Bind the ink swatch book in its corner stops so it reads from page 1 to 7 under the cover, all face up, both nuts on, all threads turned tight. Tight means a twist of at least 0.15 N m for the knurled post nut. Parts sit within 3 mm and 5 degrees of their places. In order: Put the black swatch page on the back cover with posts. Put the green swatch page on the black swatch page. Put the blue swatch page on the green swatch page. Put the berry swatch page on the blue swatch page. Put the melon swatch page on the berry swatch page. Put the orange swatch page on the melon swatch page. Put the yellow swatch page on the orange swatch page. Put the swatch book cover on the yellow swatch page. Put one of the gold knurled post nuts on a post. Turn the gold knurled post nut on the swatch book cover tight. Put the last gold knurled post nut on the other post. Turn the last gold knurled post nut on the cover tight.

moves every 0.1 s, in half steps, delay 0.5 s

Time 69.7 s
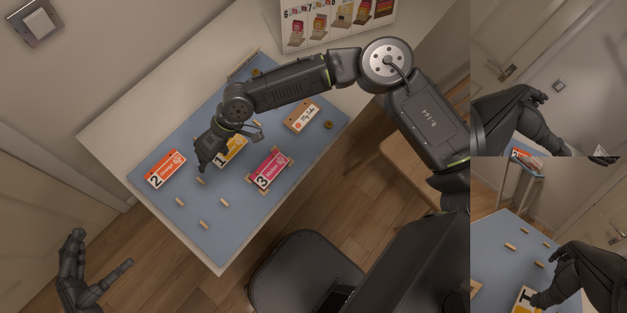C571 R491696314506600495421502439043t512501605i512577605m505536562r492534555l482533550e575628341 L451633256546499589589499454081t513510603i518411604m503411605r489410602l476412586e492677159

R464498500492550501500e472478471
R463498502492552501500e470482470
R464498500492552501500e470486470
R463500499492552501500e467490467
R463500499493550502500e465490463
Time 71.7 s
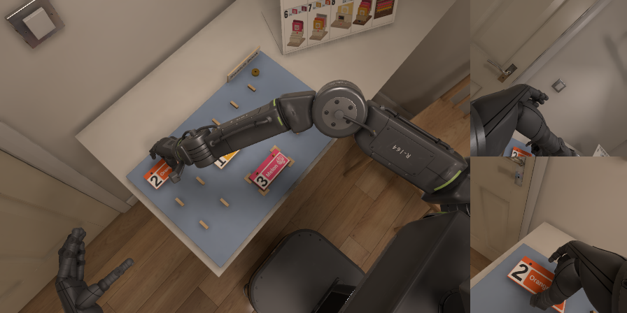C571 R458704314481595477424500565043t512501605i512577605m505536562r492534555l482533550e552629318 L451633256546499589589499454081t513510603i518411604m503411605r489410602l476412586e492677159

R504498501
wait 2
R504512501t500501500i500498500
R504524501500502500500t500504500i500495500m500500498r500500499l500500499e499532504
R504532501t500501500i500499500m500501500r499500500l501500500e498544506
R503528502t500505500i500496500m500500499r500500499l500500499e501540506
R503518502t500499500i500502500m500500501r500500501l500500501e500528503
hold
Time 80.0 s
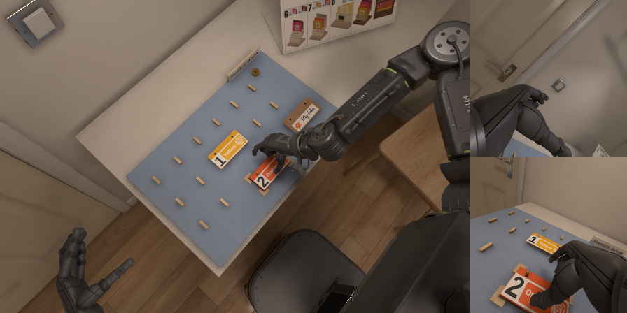C571 R525701318478593472425503567043t512501605i512577605m505536562r492534555l482533549e611631353 L452633256546499589589499454081t513510603i518411604m503411605r489410602l476412586e492677159

R476532515
hold
hold
hold
hold
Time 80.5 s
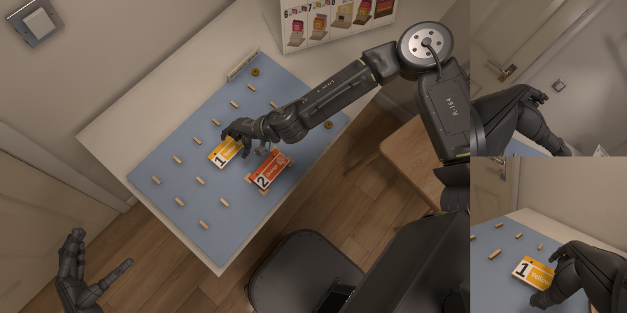C571 R504702328477593472425501566043t513501605i512577605m505537562r492534555l482533550e597628350 L451633256546499589589499454081t513510603i518411604m503411605r489410602l476412586e492677159

R500512500t500501500i500499500
R500526500502500501500t500504500i500496500m500500499r500500498l500500499
R500534500t500501500i500499500m500500501r499500500l501500500e487520497
R500530500t500504500i500496500m500500499r500500499l500500499e491516498
R502518501t500499500i500501500m500500501r500500501l500500501
R503510500t500499500
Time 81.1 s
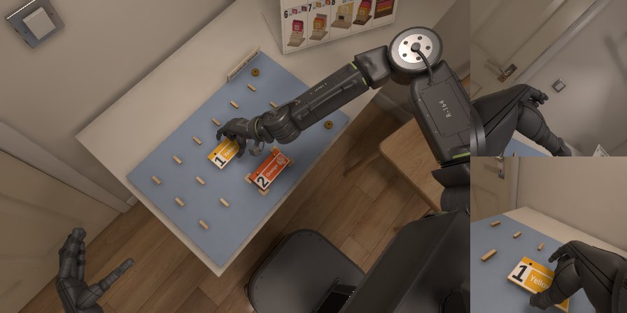C571 R502705329476593473425500566043t513501605i512577605m505537562r492534555l482533550e594632350 L452633256546499589589499454081t513510603i518411604m503411605r489410602l476412586e492677159

R503502500
Rt500502500i500498500
Rt500504500i500496500
hold
Rt500503500i500497500
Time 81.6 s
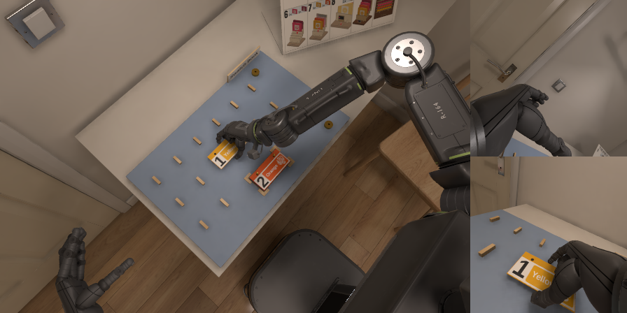C571 R501710329476593474425499566038t513504605i512573605m505537562r492534555l482533549e592635350 L451633256546499589589499454081t513510603i518411604m503411605r489410602l476412586e492678159

Rt500501500
Rt500503500i501496500m500500498r500500498l500500498
R503496500m500500497l501500498
R503484500t500504500i500496500r500500497l501500498
R507470498t500504500i500496500m500500497l501501498
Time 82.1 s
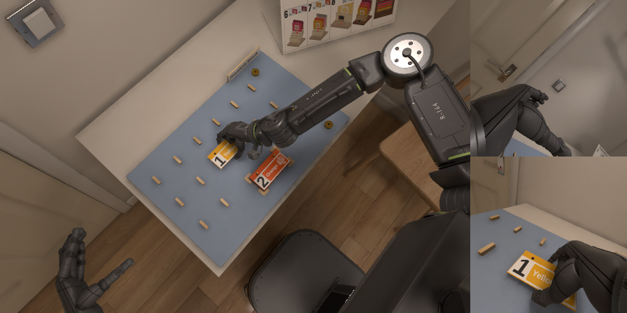C571 R501711329476593474425499566035t513506605i512572605m505537563r492534555l482533550e592635350 L451633256546499589589499454081t513510603i518411604m503411605r489410602l476412586e492678159

R519450492
R535438484t500505500i500496500r500501499
R562440472t501505500m500500499r500501499l500500499e551462509
R584452459e563470510
R602472450498500499500
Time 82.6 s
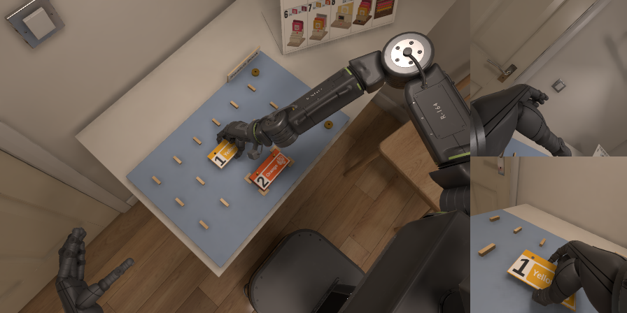C571 R501710329476593474425499566033t513508605i513570605m505537560r492534553l482533548e592635350 L451633256546499589589499454081t513510603i518411604m503411605r489410602l476412586e492678159

R609490447
R605508449
R593522455e557524508
R568534467
R544538479
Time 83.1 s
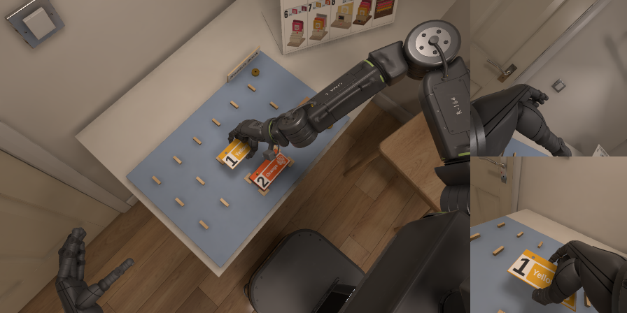C571 R511699325475593474425499567032t513508605i512570605m505537558r492534551l482533546e600628351 L451633256546499589589499454081t513510603i518411604m503411605r489410602l476412586e492677159

R521530489
hold
hold
hold
R503500500
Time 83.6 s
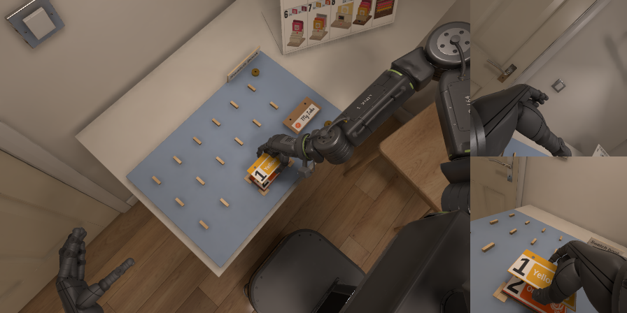C571 R530702316476593474426499567032t513508605i512570605m505537557r492534551l482533546e614632353 L452633256546499589589499454081t513510603i518411604m503411605r489410602l476412586e492677159

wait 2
R503502500501498496500
R503506500
R501510498501498496500
R501512498
R501514498
R503510500
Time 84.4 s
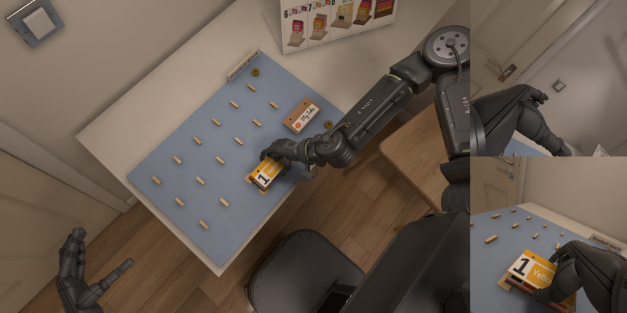C571 R531705315476593473425500567032t513508605i512570605m505537557r492534551l482533546e614634353 L452633256546499589589499454081t513510603i518411604m503411605r489410602l476412586e492677159

R503506500
hold
hold
Rt499504500i501495500
hold
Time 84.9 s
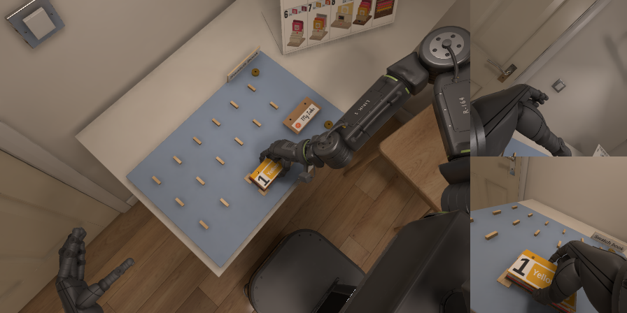C571 R531708315479594473425502566032t513508605i512570605m505537557r492534551l482533546e613635353 L452633256546499589589499454081t513510603i518411604m503411605r489410602l476412586e492677159

hold
R501502498504500498500
R501506498508500496500
R501508498
R501508498t500503500i500497500
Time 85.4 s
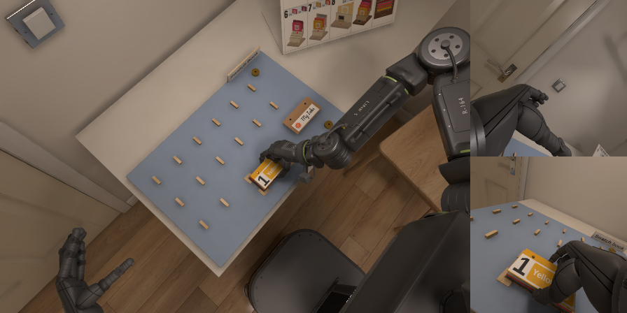C571 R531708315479594473425502566032t513508605i513570605m505537557r492534551l482533546e613636353 L452633256546499589589499454081t513510603i518411604m503411605r489410602l476412586e492677159

Rt500501500i500499500
Rt500499500i500501500
Ri500501500
Rt500499500i500501500
Rt500498500i500502500
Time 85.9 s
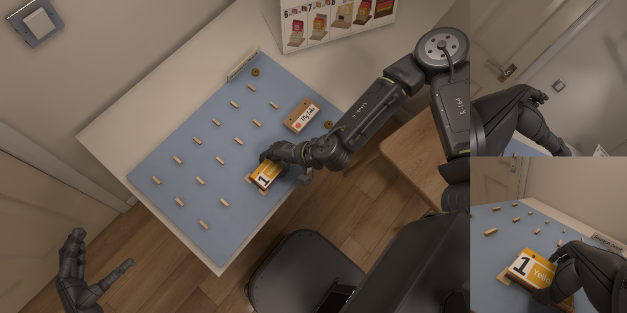C571 R531709315480595477425501566033t512508605i513570606m505537557r492534551l482533546e611636353 L452633256546499589589499454081t513510603i518411604m503411605r489410602l476412586e492677159

Rt500497500i500502500
Rt500498500i500502500m500500501
R503496500t500498500i500503500m500500503r500500502l500500501
R505480504t500496500i500506500m500500503l500499502
R508460509t500496500m500500503l500499503
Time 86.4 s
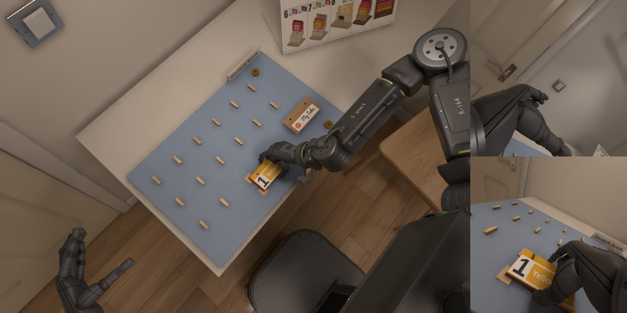C571 R531710315480595477425501566036t513506605i513572605m505537557r492534551l482533546e611636353 L451633256546499589589499454081t513510603i518411604m503411605r489410602l476412586e492677159

R520446530499500502500m500500502r500500502l500500501
R535442552498500503500l500500501e598482497
R550452579495500506500m500500501l500500501e634502490
R563468596492502507500r500499501e647516479
R567482607492502507500e644524470
R568492608492502507500e632530463
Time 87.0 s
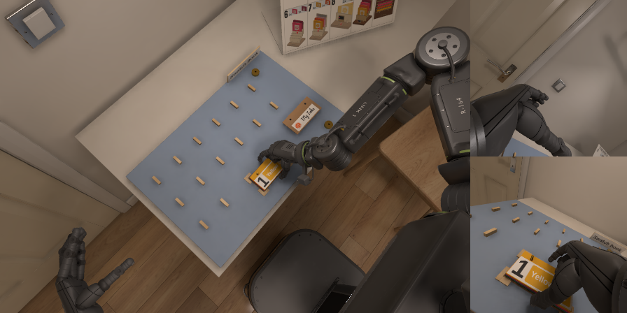C571 R531707315480595477425501566044t512501605i513579606m505537561r492534553l482533548e612635353 L451633256546499589589499454081t513510603i518411604m503411605r489410602l476412586e492677159

R568500608494500508500e614528456
R568504608494500508500
R565512603495500506500
R558520592495500506500
R545532570
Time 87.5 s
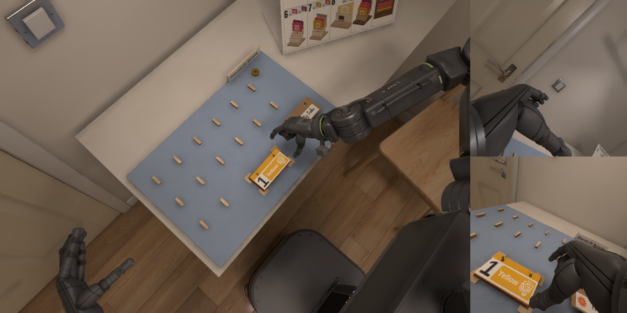C571 R541699330477594473425501566046t512499605i513579606m505536562r492534555l482533550e636634351 L452633256546499589589499454081t513510603i518411604m503411605r489410602l476412586e492677159

R530538546
R516530522
hold
R503506500
hold
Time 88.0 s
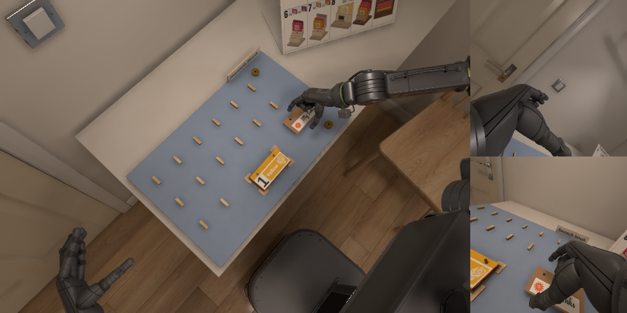C571 R554700351472591469425500566046t512499605i513579606m505536562r492533555l482533550e655639343 L452633256546499589589499454081t513510603i518411604m503411605r489410602l476412586e492677159

hold
hold
hold
hold
R500498497
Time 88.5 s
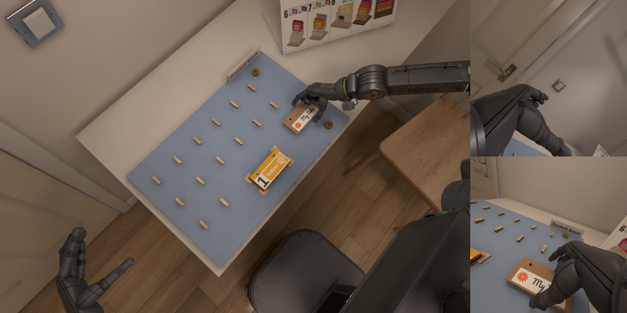C571 R557705357472590468425500566046t512499605i513579606m505536562r492533555l482533550e657640342 L452633256546499589589499454081t513510603i518411604m503411605r489410602l476412586e492677159

hold
hold
R500498497
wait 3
R500512500499500502500t500502500i500498500
R497526500t500504500i500495500m500500498r500501498l500500499
R497532500t500501500i500499500m501500500r500501500l501500500
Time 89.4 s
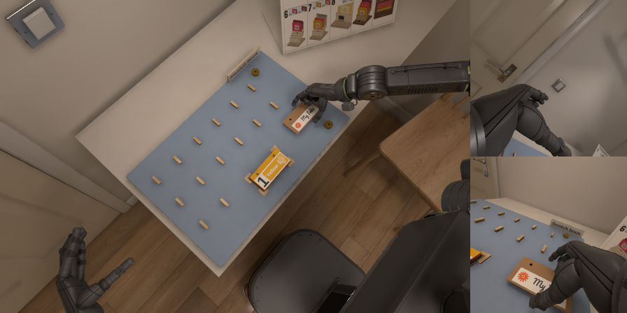C571 R557705357472591468425500566046t512499605i513579606m505536562r492533555l482533550e656640342 L452633256546499589589499454081t513510603i518411604m503411605r489410602l476412586e492677159

R498530499t500504500i500496500m500500499r500500499l500500499
R501518498t500499500i499502500m500500501r500500501l500500501
hold
Ri500502500
Rt500502500i500498500
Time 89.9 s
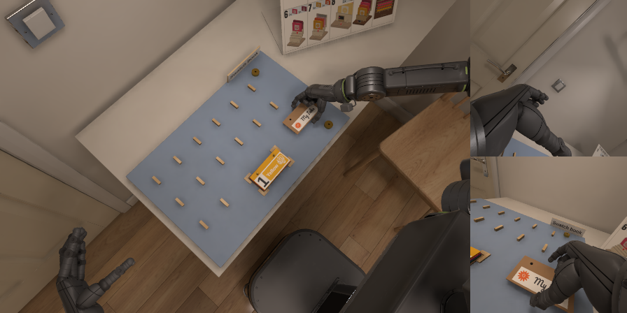C571 R557707357471590468425500566042t512502605i513576606m505537561r492534554l482533549e656640343 L452633256546499589589499454081t513510603i518411604m503411605r489410602l476412586e492677159

Rt500504500i500496500
hold
Rt500503500i500496500
Ri500498500
Rt500503500i500497500m500500498r500500498l500501498
R501496498t500504500i500496500m500500497l501500498
R500484497r500500497l501500498
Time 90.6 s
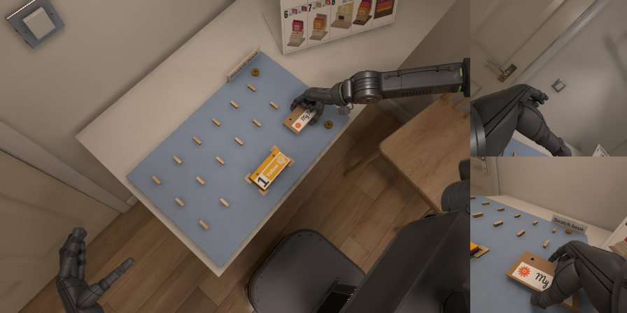C571 R557711357471590468425500566039t512504605i512575606m505536562r492534555l482533550e654641344 L452633256546499589589499454081t513510603i518411604m503411605r489410602l476412586e492677159

R498466493m500500498l500500498
R489446479t501504500i501496500m500500498
R477434457r499501499
R459440428
R446454406
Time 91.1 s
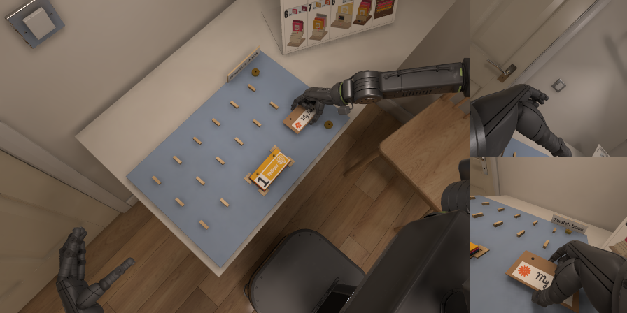C571 R557711357471590468425500566036t512506605i512573605m505537560r492534553l482533548e654641343 L452633256546499589589499454081t513510603i518411604m503411605r489410602l476412586e492677159

R436472390
R432486385
R432496382500500500500
R433504383e388500538
R437512388
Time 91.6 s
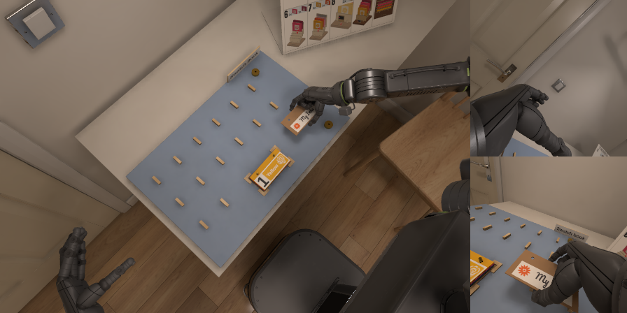C571 R552700350471590468425500566036t513506605i513572605m505537558r491535551l482533547e655640343 L452633256546499589589499454081t513510603i518411604m503411605r489410602l476412586e492677159

R443522401
R459532426
R475540453
R490530477
hold
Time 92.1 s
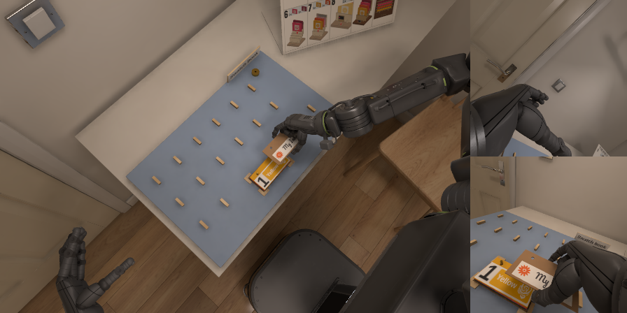C571 R538698327472591468425500566036t513506605i513572605m505537558r491535551l482533547e639639350 L452633256546499589589499454081t513510603i518411604m503411605r489410602l476412586e492677159

hold
hold
hold
hold
hold
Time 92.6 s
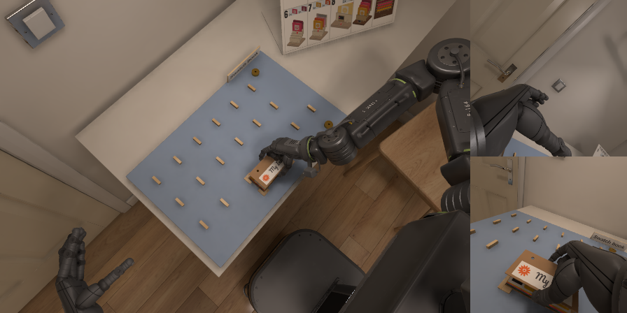C571 R531705315472590468425500567036t513506605i513572605m505537558r491535551l482533547e622643353 L451633256546499589589499454081t513510603i518411604m503411605r489410602l476412586e492677159

R504500501
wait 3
R501500498501500496500
R501502498502500494500
R501506498502500494500
R503510500
R503512500
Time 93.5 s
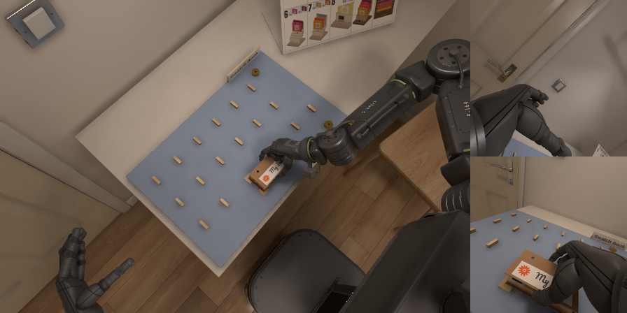C571 R531705315472590468425500566036t513506605i513572605m505537558r491535551l482533547e622644353 L452633256546499589589499454081t513510603i518411604m503411605r489410602l476412586e492677159

R503512500
hold
hold
hold
hold
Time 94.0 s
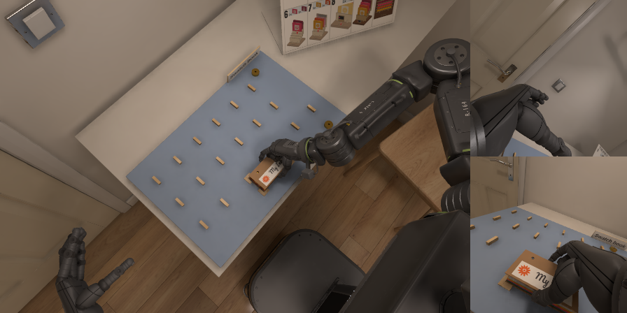C571 R531706315474592469425502566036t513506605i513572605m505537558r491535551l482533547e620644353 L451633256546499589589499454081t513510603i518411604m503411605r489410602l476412586e492677159

R502502501
R502504501
R503506500
R501506498t500503500i500497500
Rt500501500i500499500
Rt500499500i500501500
Rt500499500i500501500
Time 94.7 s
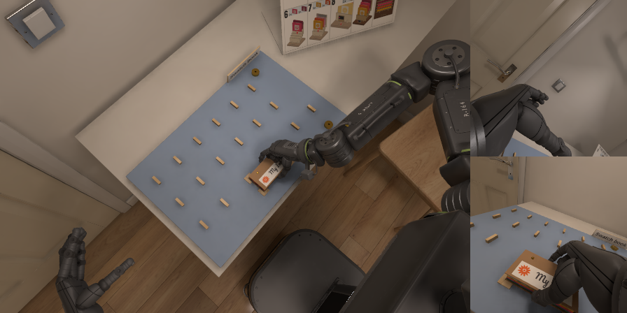C571 R531708315474592469425502567036t513506605i513572605m505537558r491535551l482533547e620645353 L452633256546499589589499454081t513510603i518411604m503411605r489410602l476412586e492677159

R503498500t500498500i500502500
Rt500497500i500503500
hold
Rm500500502r500500501l500500501
R503496500m500500503r500500502
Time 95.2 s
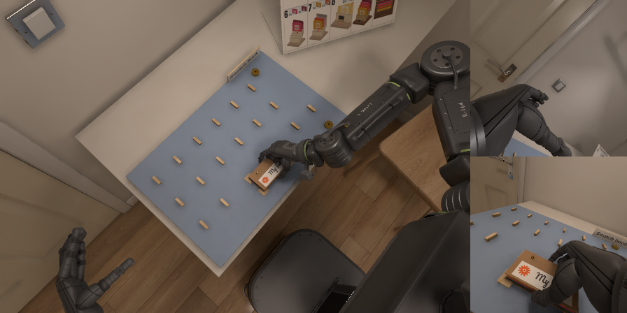C571 R531709315475592469425502567037t513505605i513573605m505537558r491535551l482533547e620646353 L452633256546499589589499454081t513510603i518411604m503411605r489410602l476412586e492677159

R501482498m500500503l500500501e499486502
R501464498m500500503r500500502l500500501e497474500
R501450498l501500501
R503446500l501500501
R503460500l501500501
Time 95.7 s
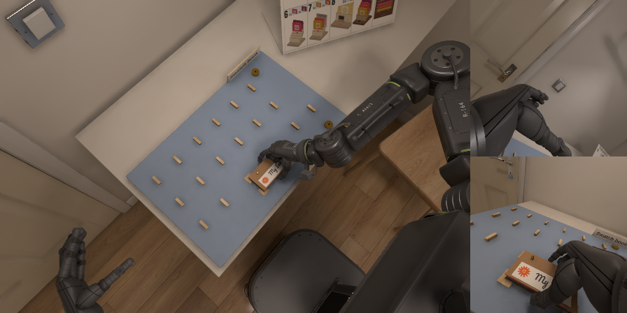C571 R531709315475592469425502567042t513502605i513577605m505536559r491535552l482533547e620646353 L452633256546499589589499454081t513510603i518411604m503411605r489410602l476412586e492677159

Rr500499501l500500501
hold
hold
hold
Rt500499500i500501500m500500501
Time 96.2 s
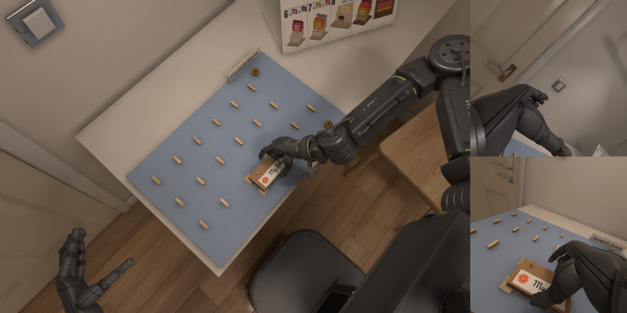C571 R531701315474592469425502567042t513502605i513577605m505536562r491535554l482533549e621641353 L452633256546499589589499454081t513510603i518411604m503411605r489410602l476412586e492677159

Rt500497500i502504500m499501510
Rt500493500i504508500m499511528
Rt500490499i505510499m499537539
Rt500491499i505508499m501548530
Rm501535513
Rm501521501
hold
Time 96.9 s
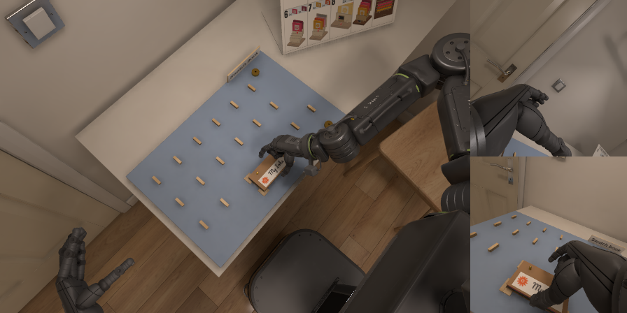C571 R531700315474592469425502567044t513501605i513578605m505536565r491534555l482533550e621640353 L452633256546499589589499454081t513510603i518411604m503411605r489410602l476412586e492677159

hold
R520494513501496498500t500506501i500498500m500498500
R538490529504492498500t500512501i500493501m500491500
R563488549509482495500t500516501i500488501m500488500
R579490561513472493500t500513500i500486500m500488500
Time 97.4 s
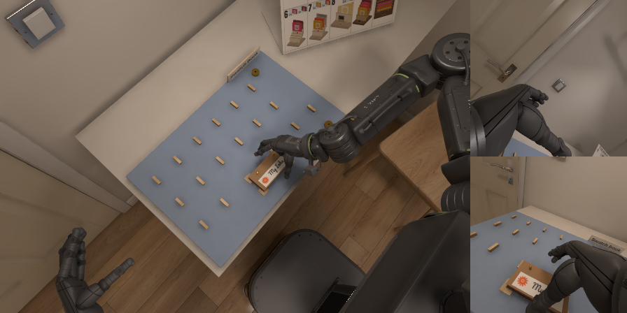C571 R531700315474592469425502567081t513490603i520589604m505584606r491534555l482533550e621640353 L452633256546499589589499454081t513510603i518411604m503411605r489410602l476412586e492677159

R584494565516462489500t500512500i500488500m500488500
R581496562519458489500t500507500i500488500m500488500
R575498557520456490500t500507500i500495500m500495500
R570498554522456491500i500495500m500495500
R568498552522456491500t500505500i500498500m500498500
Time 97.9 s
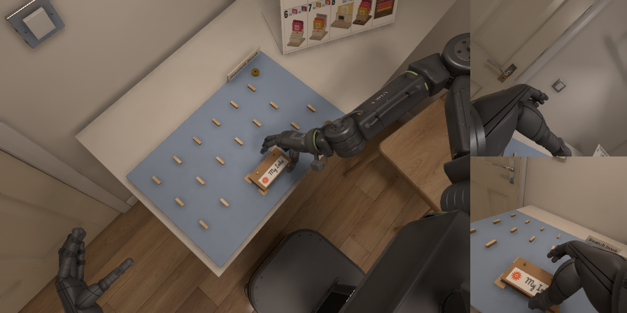C571 R536699318477592470423501563068t513501604i520582605m505580605r491534555l482533550e629639352 L451633256546499589589499454081t513510603i518411604m503411605r489410602l476412586e492677159

R569498551522456494500t501518496i500491499m500491498r500500498l501500499
R571500552522456494500t500503500i500498500m500498500r501500500l501500500
R574502554524456495500t499495500r500500501
R579510558522456497500m500503501l500500501
R580520557521458499500
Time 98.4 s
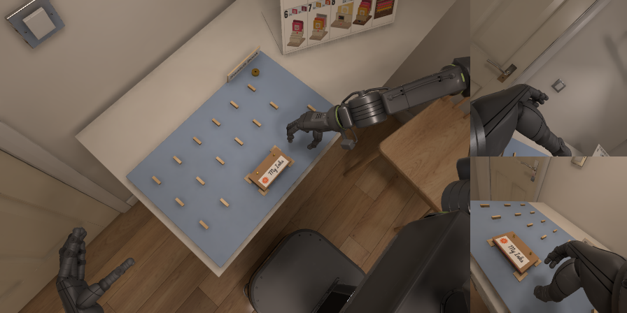C571 R552698331491597477408501540040t513514604i520566605m505567605r491534555l482533550e650638346 L452633256546499589589499454081t513510603i518411604m503411605r489410602l476412586e492677159

R567534547518466499500
R549542535513474500500
R528534519508486499500
hold
R504506501503498500500
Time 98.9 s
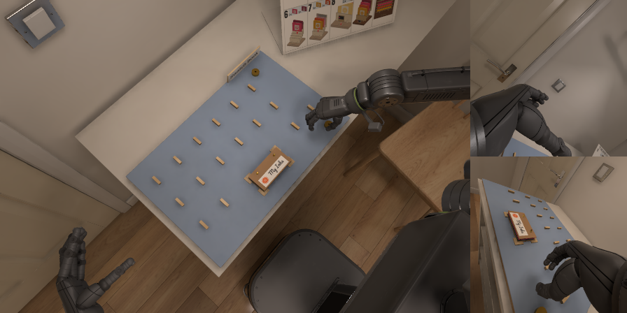C571 R567698343499600491401500510033t512517604i520563605m505563605r492534555l482533550e663641337 L452633256546499589589499454081t513510603i518411604m503411605r489410602l476412586e492677159

hold
hold
hold
hold
hold
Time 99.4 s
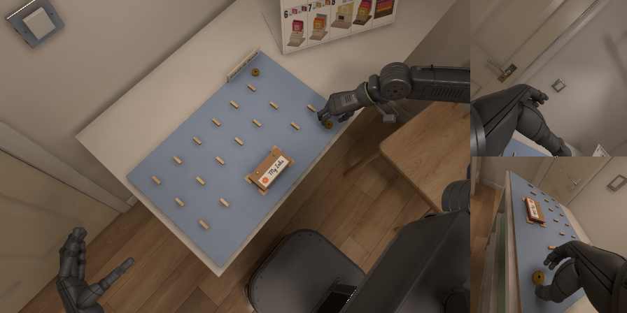C571 R577705350500600499400500493036t512515604i520563605m505564605r491534556l482533550e668643333 L452633256546499589589499454081t513510603i518411604m503411605r489410602l476412586e492677159

R500498497
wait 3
R498512499t500502501i500499500m500498500
R497526498t501504500i500498500r500500499
R497532498t500502500i500499500r501500500
R498530499t501505500i500497500m500498500r500500499
R501520498t500499500i501500500m501500500r500500501
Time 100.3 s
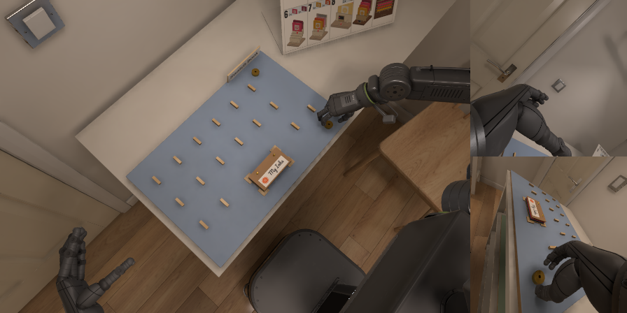C571 R576705350500600500400500493036t512515604i520563605m505564605r491534556l482533550e668643333 L452633256546499589589499454081t513510603i518411604m503411605r489410602l476412586e492677159

Rm501500500r499500500
Ri500501500m500501500
Rt500502500i500497500m500497500
Rt500505500i500495500m500495500
Ri500495500m500495500r501500500
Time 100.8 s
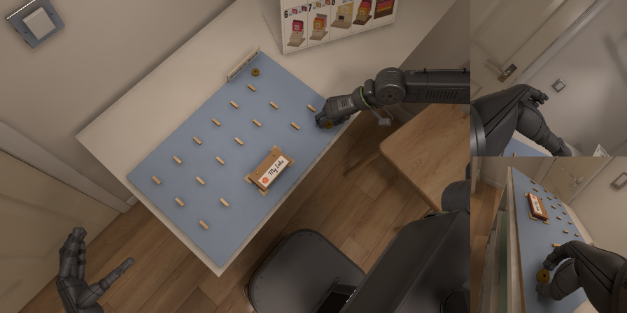C571 R576710350500600500400500493029t513519604i520561605m505561605r492534555l482533550e666643335 L452633256546499589589499454081t513510603i518411604m503411605r489410602l476412586e492677159

Rt500504500i500495500m500495500
Rt500503500
Rt500504499i499498499m500498499
Rt501509498i499496499m499496498r500500498l500500498
Rt501514496i499494498m499494497
R501496498500498500500r500500497l501500498
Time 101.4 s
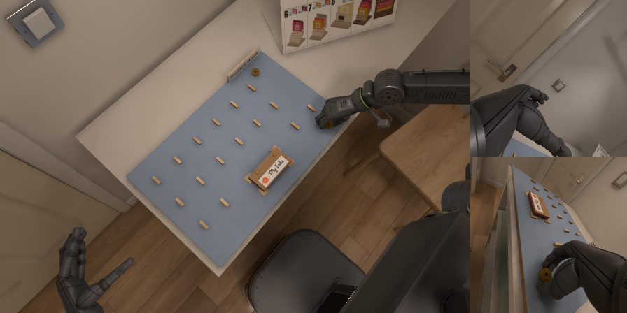C571 R576711350500600500400500493024t513521604i520557605m506557605r491534555l482533550e666643335 L452633256546499589589499454081t513510603i518411604m503411605r489410602l476412586e492677159

R500480497500494500500t501513496i499493498m500493498l501500498
R497462498500488500500t500508498i499496499m500495499r500500498
R489446491500478500500r500500498l500500498
R479442484500466500500r500500498l500500498
R469446478499458502500r499500498
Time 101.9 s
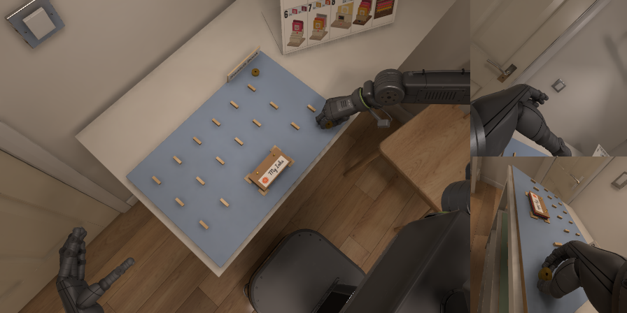C571 R576711350500600500400500493018t513524604i520554605m505555605r492534554l482533549e666643335 L452633256546499589589499454081t513510603i518411604m503411605r489410602l476412586e492677159

R462456474499452502500
R458468473499452502500t501510498i500495499m500494498r500501498l500501498
R458478473500452500500t501511497i500494498m500493497
R459486471500452500500t501509498i500496499m500495498r500501498
R459490471500452500500l500501499
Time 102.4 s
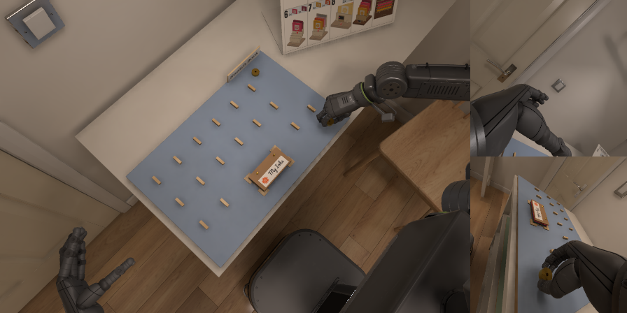C571 R574704349500600500402500483018t512524604i520554605m505555605r492534551l482533546e666642335 L452633256546499589589499454081t513510603i518411604m503411605r489410602l476412586e492677159

R459492471500452500500r499501499
R461494472500452500500e430482532
R462498474500452500500t501510497i499496499m500494498r500501499e427480530
R462498474500452500500t501512497i499495499
R462498474500454500500t501514496i499494498m500493497
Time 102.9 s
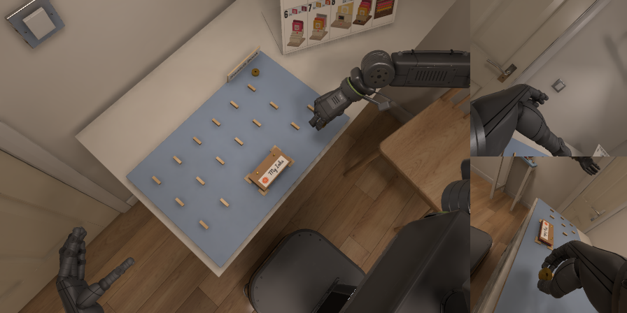C571 R566698344500600500413500451018t512524604i520553605m505555605r492535548l482534544e656639343 L452633256546499589589499454081t513510603i518411604m503411605r489410602l476412586e492677159

R461498472500454500500t501513496
R461500472499452502500t501514496i499493498m499492497
R459500474500452500500
R461500472500452500500
R458500473502452501500e416494508
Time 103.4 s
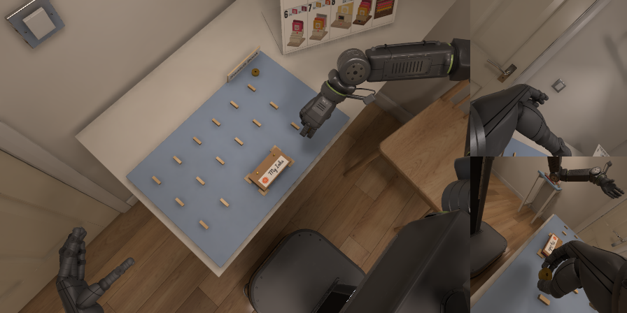C571 R558697338500600500435500424018t512524604i520553605m505555605r492536547l482535543e642635349 L452633256546499589589499454081t513510603i518411604m503411605r489410602l476412586e492677159

R456502469502452501500
R453504469500454500500
R450508467500454500500
R448514465500454500500t501513497i499495499m500493498
R454526467499460502500
